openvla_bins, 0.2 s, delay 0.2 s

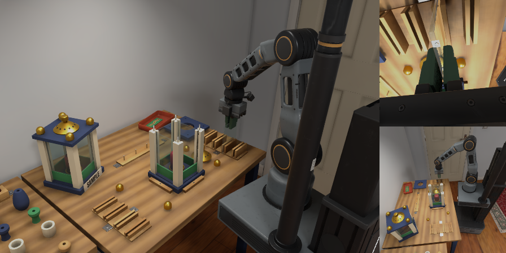R 165 -9 1306, -3 88 47, 76 33 -56, 7. Base. Camera 1516, 2 -88 -48

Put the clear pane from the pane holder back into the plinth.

128 124 126 128 128 128 0 128 128 128
